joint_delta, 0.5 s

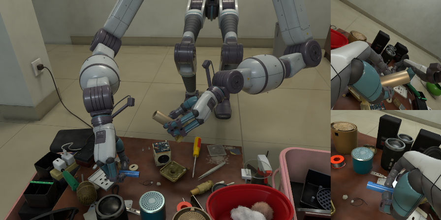R joints 68 32 -30 83 40 -48 26, 878 -221 57, 1 32 -95, 100 1 1, 1, tips 25 42 133, 28 72 135, 9 55 80. L joints 57 26 -45 107 6 -28 95, 734 -95 167, 19 -88 -44, -98 -21 0, 24, tips 22 -34 153, 31 -80 154, 6 -78 154. Torso joints 91. Camera 1415 37 648, -83 -18 -53, -18 98 -4

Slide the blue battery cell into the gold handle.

R446591497741340463514499t502520489i503481488m500501499 L500500500502500498500485t504464487i498522491m500515493 T499
